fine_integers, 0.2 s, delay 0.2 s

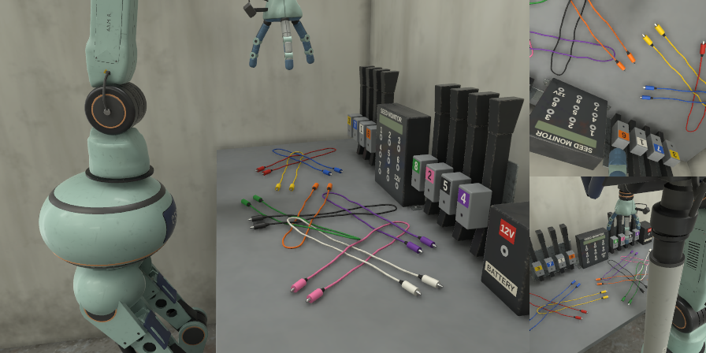R 393 -34 371, 0 0 -100, 0 100 0, 142, tips 0 -82 147, 71 41 147, -71 41 147. Base. Camera 255 -1046 447, 7 94 -33, 99 -9 -6
39288,-3381,37148,0,-31393,22,14210,0,-8181,14668,7072,4076,14674,-7072,4075,14674,0,0,0

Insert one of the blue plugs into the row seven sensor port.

39024,-3456,37244,0,-31421,0,14210,0,-8180,14669,7070,4075,14675,-7071,4074,14675,3552,773,239
